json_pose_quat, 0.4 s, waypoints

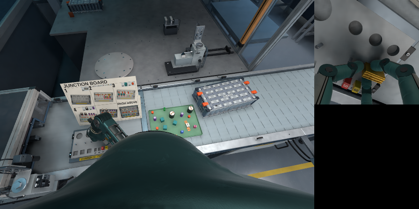R 332 289 48, -6 -2 -100, 10 -99 2, 17, tips 0 -15 151, 15 8 151, -16 9 152. Base. Camera 96 -5 843, 50 -4 -87, -8 -100 0
{"arm": {"position": [0.332, 0.289, 0.048], "rotation": [0.009, 0.998, 0.050, -0.029], "gripper": 0.017, "thumb": [0.000, -0.015, 0.151], "index": [0.015, 0.008, 0.151], "middle": [-0.016, 0.009, 0.152]}, "base": [0.000, 0.000, 0.000]}

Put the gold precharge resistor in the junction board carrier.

{"arm": {"position": [0.335, 0.286, 0.064], "rotation": [0.009, 0.998, 0.046, -0.029], "gripper": 0.026, "thumb": [0.000, -0.019, 0.151], "index": [0.020, 0.012, 0.152], "middle": [-0.019, 0.011, 0.152]}}
